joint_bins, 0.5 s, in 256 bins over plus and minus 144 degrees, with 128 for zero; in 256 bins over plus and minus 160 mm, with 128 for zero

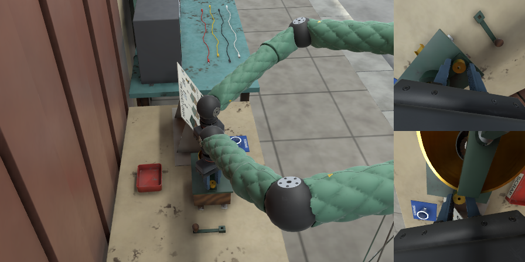R joints 73 43 -92 89 -103 75 -73, 833 -259 140, 0 0 -100, 86 52 0, 24. L joints 83 14 -109 81 -95 69 -160, 811 -84 139, 0 1 -100, 76 65 1, 36. Torso joints 844. Camera 748 927 1220, 8 -77 -64, -100 -9 -3

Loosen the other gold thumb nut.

130 128 125 128 129 127 75 36 128 128 128 128 128 128 153 39 129
